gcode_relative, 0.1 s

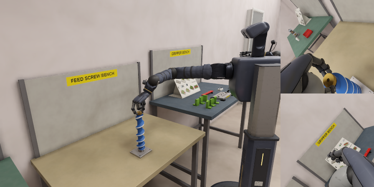R 439 -66 594, -1 100 -6, 100 1 5, 96, tips 15 -12 123, 21 106 124, 4 106 125, -13 107 122, -28 104 102. L -114 742 294, 0 0 -100, 53 -85 1, 27, tips 16 -25 124, 23 -67 125, 6 -67 125, -10 -41 56, -22 -41 51. Camera -1236 564 731, 95 14 -27, 13 -99 -4

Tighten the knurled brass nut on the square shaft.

T2 G91 G1 X-0.2 Y0.3 Z-0.1 A-0.1 B0.1 C-11.0 S11.7
